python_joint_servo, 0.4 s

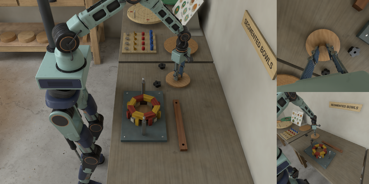R joints -23 58 -12 81 15 42 50, 592 155 43, 1 0 -100, -71 -71 -1, 31. Torso joints 440. Base. Camera 367 -1033 1042, -1 72 -69, 100 0 0
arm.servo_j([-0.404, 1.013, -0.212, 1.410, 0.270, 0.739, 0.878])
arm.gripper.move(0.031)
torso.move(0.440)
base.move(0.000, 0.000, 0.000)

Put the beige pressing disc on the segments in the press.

arm.servo_j([-0.422, 0.981, -0.240, 1.423, 0.293, 0.763, 0.862])
arm.gripper.move(0.020)
